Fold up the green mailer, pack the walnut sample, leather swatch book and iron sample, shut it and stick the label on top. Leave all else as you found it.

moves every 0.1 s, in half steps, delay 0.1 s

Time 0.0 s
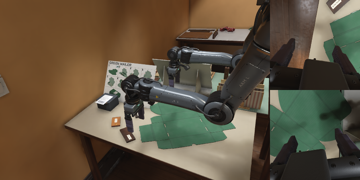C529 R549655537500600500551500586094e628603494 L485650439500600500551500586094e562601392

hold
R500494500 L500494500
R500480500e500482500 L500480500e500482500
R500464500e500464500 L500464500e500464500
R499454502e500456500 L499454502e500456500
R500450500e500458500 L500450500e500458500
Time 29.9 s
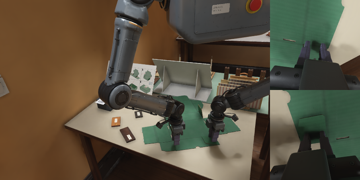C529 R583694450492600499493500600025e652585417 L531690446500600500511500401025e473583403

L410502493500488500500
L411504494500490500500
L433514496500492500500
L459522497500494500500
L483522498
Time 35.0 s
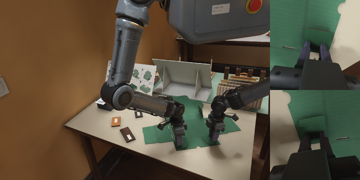C529 R583694450493600499493500600025e652585417 L538692447507600500507500400025e475584403

R496486498 L496488500
R500466500 L494470499
R520452501 L479456498
R546452503501500498503 L458452499
R572470507 L428470497499500502500
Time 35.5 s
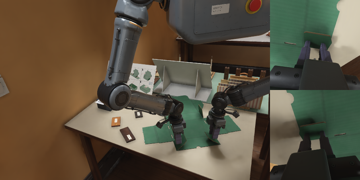C529 R585687450493600499493500600025e656583416 L535687447507600501507500400025e471582400

R594490518500502496514 L404492504500500504513
R598504537 L399504523500498504500
R590512558500502496527 L403510546500496504527
R584516569500504496500 L408514559500496504500
R581514571500504496520e500504513 L413516562498496504540e498506521
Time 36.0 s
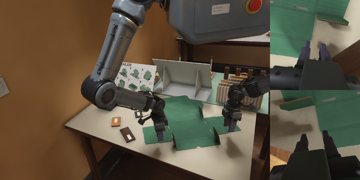C529 R608685458496600500494500600046e668577413 L511684451504600501508500400025e461576397

R578514572500504496500 L413516562498496504500
R574516571500504496508 L417514559500496504521
R561512562501504498500 L431512553
R545508545501502498500 L450510538499498502500
R526506520 L473506518499498502500
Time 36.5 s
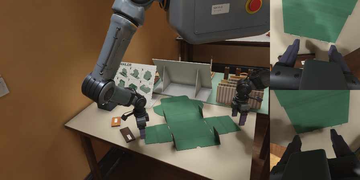C529 R628688477499600500498500600074e668578420 L488688468501600500512500401073e459577406

R508502506
hold
hold
R499506502 L500506500
R499514502 L501514498
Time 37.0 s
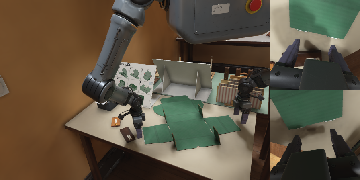C529 R632689480500600500498500600074e668579422 L485689470500600500513500401073e459578408

R499520502 L501520498
R501524503 L501524498
R501522503 L501522498
R500516500 L500516500500498500500
R496510500 L502508501
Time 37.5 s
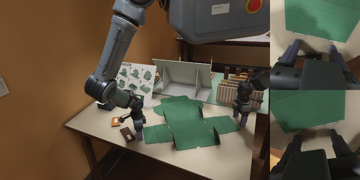C529 R632694481500600500498500600074e666580424 L485694469500600500513500401073e460579409

R493504501 L506504501
R494502499 L507502499
R494502499 L507502499502498501500
R494502499 L507502499
R494502499500502500500
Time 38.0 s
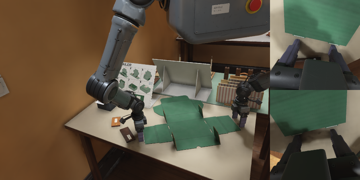C529 R630696481500600500498500600074e665581425 L486695470500600500514500401073e461580410

R496502498502504501500 L507502499501498498500
R495500497500504500500 L507500499499496497500
R495498497493504501500 L509498500495496497500
R492494498487502503500 L508494502488498496500
R491492500484502501500 L510490503484498496500
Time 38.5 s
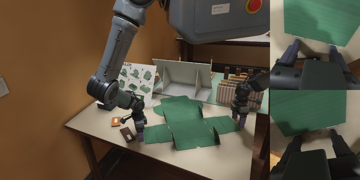C529 R630695480501600497500503600074e663582425 L486695469500600497516497401073e463581411

R490490502483500503500 L511490501482500496500
R487494503487490507500 L512494504488510492500
R487500500496482509500 L513500504496516489500
R490502502503482513500 L508502502504518487500
R496502500507484517500 L504504500510516485500
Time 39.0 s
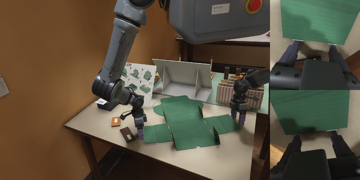C529 R629694481499599488491512599074e662583430 L487694470504599488506488401073e463582416

R492504498513490520500 L507504499515512483500
R490504497517496524500 L511502501520504479500
R482496496511508528500 L517496497514492476500
R476486495502516528500 L523486498507484472500
R470466496500510527500 L530466504503490472500
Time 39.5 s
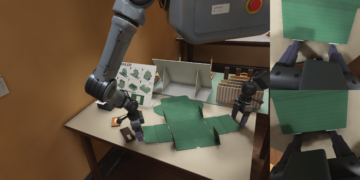C529 R629694481482598497488501599074e666581426 L487694470518598500503499400073e460579411

R466448496499502524500 L532448503504498475500e493492483
R459440497500500518500 L539440502502500483500
R457438496e503494477 L542440501
R453438495e495498478 L547438503
R446438496500500500500 L552438503500500500500
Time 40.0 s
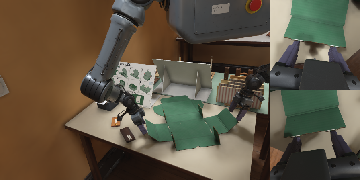C529 R622681480466594498493500600074e669578420 L494681470534594503508500400073e458576405

R440444495500500496500 L558442504500500504500
R435450497500500491500 L564450505499500511500
R428458496500500487500 L571458506498500513500
R426466497500500487500 L575466506498500513500
R425476494501500489500 L575476506499500511500e547528510
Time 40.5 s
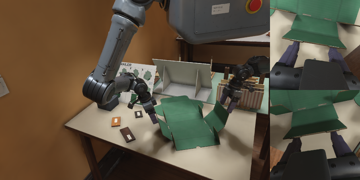C529 R605666479473596498493500600074e664580418 L511666472527596502508500400073e461578404

R427484495502500492500 L575486506500500509500
R431494495500500496500 L572494504
R435502497 L563500504
R450504497 L547504503
R467506495 L535506502
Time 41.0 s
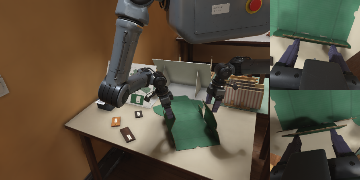C529 R586663478479598498492500600074e654585420 L530663473521598502508500400073e472584407

R479504498 L522506500
R491502500
R528496503 L471494499
R565490503e522488478 L435490497
R587494505e534482477 L412496492
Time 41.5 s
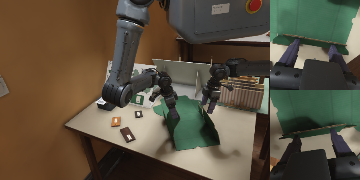C529 R583663477479598499493500600074e653586421 L533663473521598502508500400073e474585408

R598506506e545478487 L403506492
R597518508e550474494 L404518495
R590528507501500498500e547476499 L409528495499500502500
R578534505501500494500e537482503 L422532495499500506500
R565528503501500489500e525486504 L436528495499500511500
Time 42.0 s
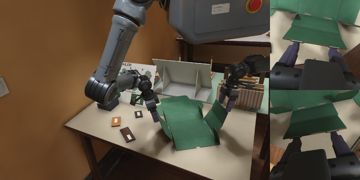C529 R608666479479598499493500600074e665580417 L508666471520598502508500400073e460578404

R552508503501500485500 L448508497499500515500
R540490504502500483500 L459490497500500518500
R521490502501500489500 L478490500
hold
R500500500 L500500500499500502500
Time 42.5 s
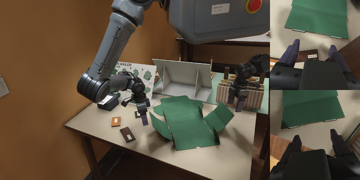C529 R621668480491600500492500600074e669577418 L495668470509600501508500400073e456575404

hold
hold
R486482497500500491505 L505490489501500503507
R469468496501500485509 L512478475499500506516
R440476495501500489500 L521476462499500511500e509496473
